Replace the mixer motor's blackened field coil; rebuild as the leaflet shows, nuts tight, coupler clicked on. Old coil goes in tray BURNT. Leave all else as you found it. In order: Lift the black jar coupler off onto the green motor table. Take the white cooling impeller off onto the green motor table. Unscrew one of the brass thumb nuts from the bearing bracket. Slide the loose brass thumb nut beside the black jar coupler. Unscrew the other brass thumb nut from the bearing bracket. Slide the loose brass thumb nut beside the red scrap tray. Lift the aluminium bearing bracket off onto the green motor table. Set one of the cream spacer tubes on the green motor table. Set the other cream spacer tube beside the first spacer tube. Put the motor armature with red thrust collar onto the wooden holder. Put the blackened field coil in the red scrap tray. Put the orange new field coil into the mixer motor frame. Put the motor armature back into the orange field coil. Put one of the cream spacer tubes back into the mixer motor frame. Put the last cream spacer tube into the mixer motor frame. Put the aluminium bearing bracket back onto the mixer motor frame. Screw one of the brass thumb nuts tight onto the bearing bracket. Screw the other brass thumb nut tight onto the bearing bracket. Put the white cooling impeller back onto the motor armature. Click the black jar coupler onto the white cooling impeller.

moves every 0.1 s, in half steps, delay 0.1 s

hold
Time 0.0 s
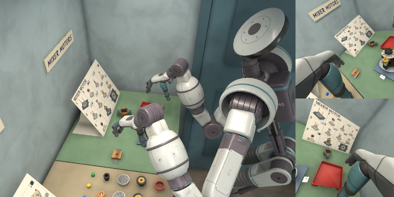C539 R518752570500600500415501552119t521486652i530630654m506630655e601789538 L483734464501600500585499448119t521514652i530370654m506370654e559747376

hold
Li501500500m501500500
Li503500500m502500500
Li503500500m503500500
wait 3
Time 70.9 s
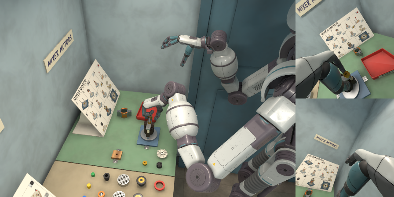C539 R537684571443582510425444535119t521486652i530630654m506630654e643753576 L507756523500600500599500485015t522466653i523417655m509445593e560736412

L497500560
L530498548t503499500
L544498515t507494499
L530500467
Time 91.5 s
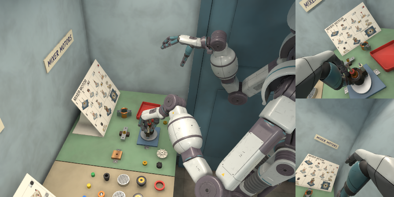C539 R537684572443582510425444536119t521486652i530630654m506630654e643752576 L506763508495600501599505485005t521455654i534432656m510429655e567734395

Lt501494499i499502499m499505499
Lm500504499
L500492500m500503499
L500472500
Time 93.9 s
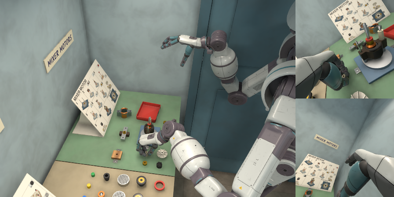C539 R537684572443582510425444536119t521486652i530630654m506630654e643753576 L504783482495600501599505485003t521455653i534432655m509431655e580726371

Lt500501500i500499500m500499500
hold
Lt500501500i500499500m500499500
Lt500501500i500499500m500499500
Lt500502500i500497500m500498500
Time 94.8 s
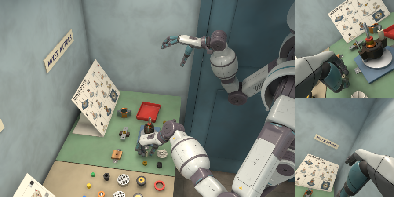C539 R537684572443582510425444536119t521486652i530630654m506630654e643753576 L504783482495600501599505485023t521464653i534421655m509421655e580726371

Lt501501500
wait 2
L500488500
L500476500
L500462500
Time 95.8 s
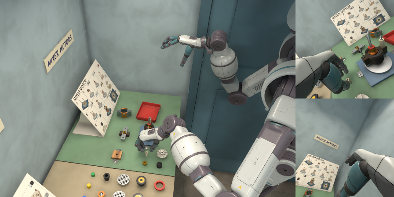C539 R537684571443582510426444536119t521486652i530630654m506630654e643753576 L504771484495600501599505485025t521465653i534419655m509419655e575723372

L506420566
L508428579
L509434584499500498500
L510440588
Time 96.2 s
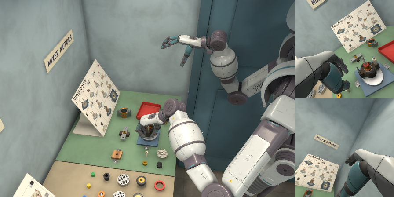C539 R537684572443582510425444536119t521486652i530630654m506630654e643753576 L506755498497600501599503485025t521465653i534419655m509419655e566728387

L508448594499500496500
L509464598e457520610
L511482599e467516605
L509520582501500498500
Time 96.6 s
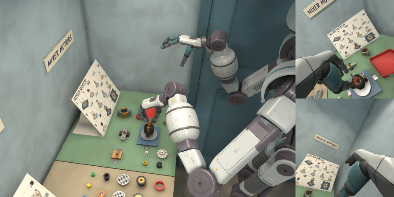C539 R537684572443582510426444536119t521486652i530630654m506630654e643753576 L507745517499600500599501485025t521465653i534419655m509419655e558733409

L506554558
L502574528501500498500
L500570508
L501556498
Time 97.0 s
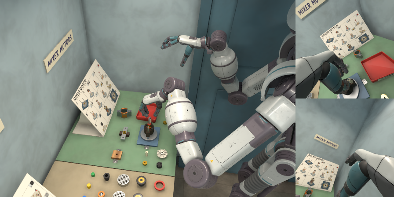C539 R537684572443582510425444536119t521486652i530630654m506630654e643753576 L509755527500600500599500485025t522465653i534419655m509419655e561738416

L501540498
L501522498
hold
hold
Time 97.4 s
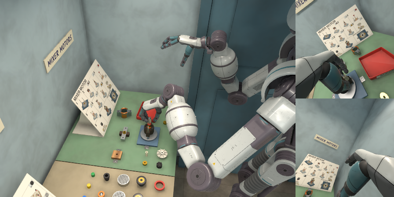C539 R537684572443582510425444536119t521486652i530630654m506630654e643753576 L509763527500600500599500485025t522465653i534419655m509419655e563739414

hold
L502502501500500506500t500497500i500504500m500502500
L503502503501500511500t500494500i500507500m500506500
Li500508500
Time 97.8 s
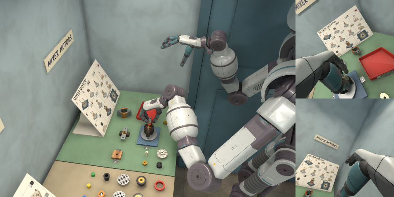C539 R537684572443582510425444536119t521486652i530630654m506630654e643753576 L509763527497600501599503485020t522462653i534422655m509421655e564740414

Lt500495500i500508499m500506500
Lt500495500i500508499m500506500
Lt500495500i500507500m500506500
Lt500495500i500505500m500500499
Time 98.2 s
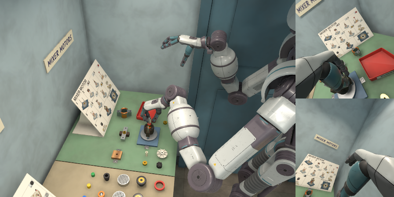C539 R537684572443582510425444536119t521486652i530630654m506630654e643753576 L509763527495600501599505485006t522456653i534432655m509428656e564740413

Lt500495500i500501500
Lt500498499i499502499m500504499
Lt500497499i499503499m500506499
Li499504499m500507499
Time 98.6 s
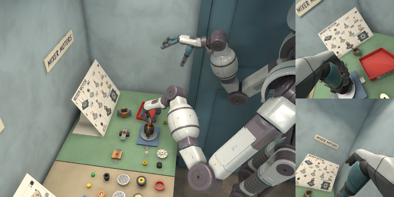C539 R537684572443582510425444536119t521486652i530630654m506630654e643753576 L509763527495600501599505485003t522454653i534433655m509428655e564740413

Lt500497499m500505498
hold
Lt500496498
hold
L502496501
L502478501e488490499
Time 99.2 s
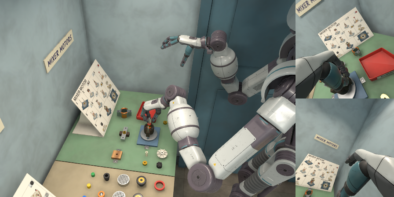C539 R537684572443582510425444536119t521486652i530630654m506630654e643753576 L509763527496600501599505485003t522454653i534434655m509429655e564740413

L502454501
L502434501
L502426499
L498422493
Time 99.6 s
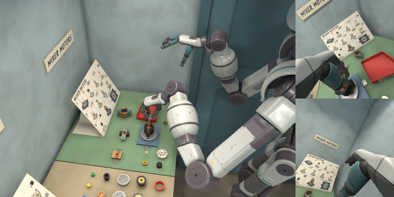C539 R537684572443582510425444536119t521486652i530630654m506630654e643753576 L509752527495600501599505485003t522455653i534434655m509429655e560737415

L490422483
L474452455e483470466
L460488430e497470430
L453528418500500500500
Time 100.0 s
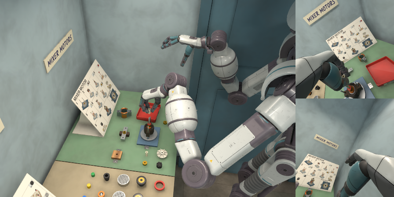C539 R537684572443582510425444536119t521486652i530630654m506630654e643753576 L504742519495600501599505485003t522455653i534434655m509430655e557731409

L454552422
L459570427
L461576434
L464582437
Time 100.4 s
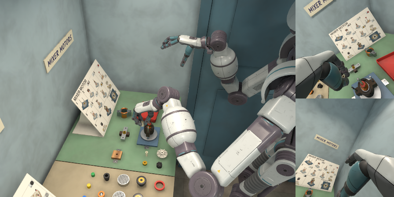C539 R537684571443582510425444535119t521486652i530630654m506630654e643753576 L496754504496600501599504485003t522455653i534434655m509430655e563729394

L467584442e530490446
L470586447
L472584452
L481576465
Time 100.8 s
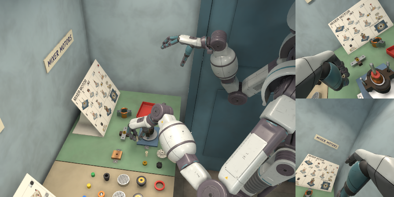C539 R537684571443582510425444535119t521486652i530630654m506630654e643753576 L489772493496600501599504485003t522455653i534434655m509430655e569728385

L489560480
L496544493
L501534498500500500500
L500518500
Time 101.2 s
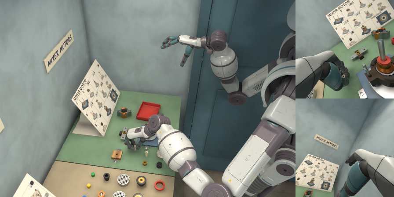C539 R537684572443582510425444536119t521486652i530630654m506630654e643753576 L488782491496600501599504485003t522455653i534434655m509430655e572730383

hold
hold
hold
Lt500498500i500501500m500501500
Lt501500500i500501500m500501500
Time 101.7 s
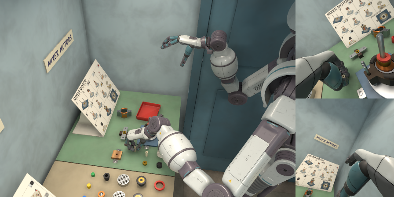C539 R537684572443582510425444536119t521486652i530630654m506630654e643753576 L488783491496600501599504485003t522455653i534434655m509429655e572730384

Lt500501500i500499500m500499500
hold
Lt500501500i500498500m500498500
Li500498500
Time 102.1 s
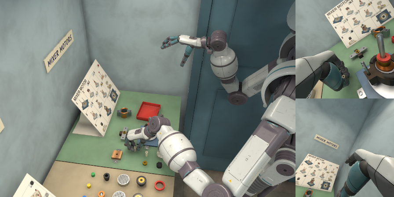C539 R537684572443582510425444536119t521486652i530630654m506630654e643753576 L488782491496600501599504485006t522457653i534433655m509428655e572730384

Lt500505500i500494500m500495500
Lt500508500i500488500m500492500
Lt500508500i500488500
Lt500504500
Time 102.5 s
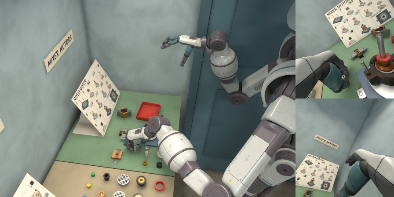C539 R537684572443582510425444536119t521486652i530630654m506630654e643753576 L488782491496600501599504485022t522464653i534422655m509421655e572730384

Lm500499499
hold
hold
Li500501499
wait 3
L500490500t500503500i500496500m500496500
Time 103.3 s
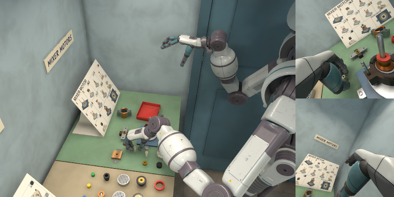C539 R537684572443582510425444536119t521486652i530630654m506630654e643753576 L488782491496600501599504485025t522465653i534420654m509420654e572730384

L500478500
L500462500t500503500
L502454501e483480493
L506438508t500501500
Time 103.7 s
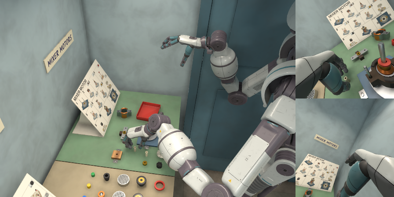C539 R537684572443582510425444536119t521486652i530630654m506630654e643753576 L488776491496600501599505485032t522468653i534416654m509416654e570728383

L511428518499500498500
L521422533
L530424546499500496500
L538430555
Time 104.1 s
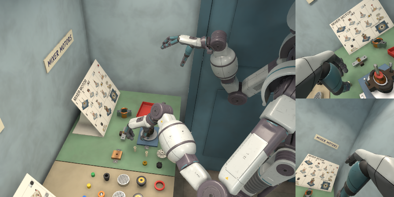C539 R537684571443582510425444536119t521486652i530630654m506630654e643753576 L492761497497600501599503485032t522468653i534416654m509416654e566727387

L543436560499500496500
L545442565
L547448568499500496500e470510568
L547460568
